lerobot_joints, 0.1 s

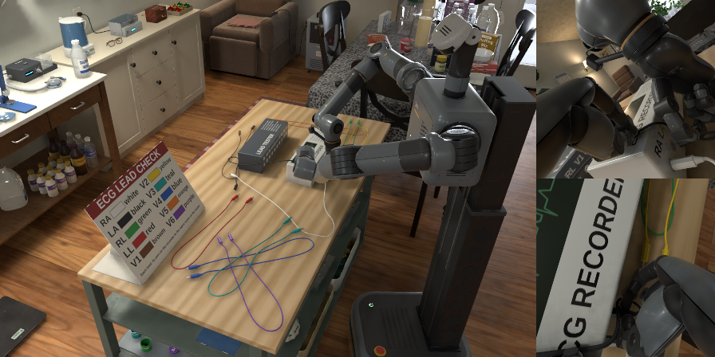R joints 44 89 -80 114 -97 57 -10, 375 -282 32, 35 45 -82, -63 -54 -57, 0, tips 15 34 107, 25 54 109, 6 45 63, -14 43 57. L joints 82 13 -111 81 70 21 15, 445 -275 98, -5 -56 -83, 2 83 -56, 0, tips 16 -47 121, 24 -54 126, 6 -52 125, -13 -48 121. Torso joints 702. Base. Camera 564 1322 1129, 2 -82 -57, -100 -2 0
{"right_j1.pos": 43.8, "right_j2.pos": 89.5, "right_j3.pos": -79.7, "right_j4.pos": 113.5, "right_j5.pos": -96.5, "right_j6.pos": 56.6, "right_j7.pos": -9.5, "right_grip.pos": 0, "right_thumb_x.pos": 15.1, "right_thumb_y.pos": 34.4, "right_thumb_z.pos": 107.1, "right_index_x.pos": 24.6, "right_index_y.pos": 54.1, "right_index_z.pos": 109.3, "right_middle_x.pos": 5.6, "right_middle_y.pos": 44.9, "right_middle_z.pos": 63.1, "right_ring_x.pos": -13.5, "right_ring_y.pos": 42.6, "right_ring_z.pos": 56.6, "left_j1.pos": 82.3, "left_j2.pos": 13.3, "left_j3.pos": -111.5, "left_j4.pos": 81.4, "left_j5.pos": 69.9, "left_j6.pos": 20.6, "left_j7.pos": 14.8, "left_grip.pos": 0, "left_thumb_x.pos": 16.0, "left_thumb_y.pos": -46.9, "left_thumb_z.pos": 120.6, "left_index_x.pos": 24.0, "left_index_y.pos": -53.6, "left_index_z.pos": 125.8, "left_middle_x.pos": 5.6, "left_middle_y.pos": -51.6, "left_middle_z.pos": 125.2, "left_ring_x.pos": -12.6, "left_ring_y.pos": -47.6, "left_ring_z.pos": 121.0, "t1.pos": 701.6, "forward.pos": 0.0, "left.pos": 0.0, "turn_left.pos": 0.0}

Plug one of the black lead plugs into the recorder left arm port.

{"right_j1.pos": 44.1, "right_j2.pos": 88.8, "right_j3.pos": -79.3, "right_j4.pos": 111.4, "right_j5.pos": -95.2, "right_j6.pos": 57.0, "right_j7.pos": -11.3, "right_grip.pos": 0, "right_thumb_x.pos": 19.1, "right_thumb_y.pos": 47.9, "right_thumb_z.pos": 101.1, "right_index_x.pos": 23.6, "right_index_y.pos": 40.6, "right_index_z.pos": 100.8, "right_middle_x.pos": 5.6, "right_middle_y.pos": 44.9, "right_middle_z.pos": 63.5, "right_ring_x.pos": -13.6, "right_ring_y.pos": 42.5, "right_ring_z.pos": 56.7, "left_j1.pos": 82.3, "left_j2.pos": 11.4, "left_j3.pos": -113.4, "left_j4.pos": 78.8, "left_j5.pos": 69.5, "left_j6.pos": 21.6, "left_j7.pos": 16.7, "left_grip.pos": 0, "left_thumb_x.pos": 17.0, "left_thumb_y.pos": -45.9, "left_thumb_z.pos": 121.4, "left_index_x.pos": 22.9, "left_index_y.pos": -44.6, "left_index_z.pos": 122.5, "left_middle_x.pos": 5.6, "left_middle_y.pos": -47.6, "left_middle_z.pos": 123.8, "left_ring_x.pos": -13.0, "left_ring_y.pos": -47.5, "left_ring_z.pos": 121.0, "t1.pos": 700.8, "forward.pos": 0.0, "left.pos": 0.0, "turn_left.pos": 0.0}
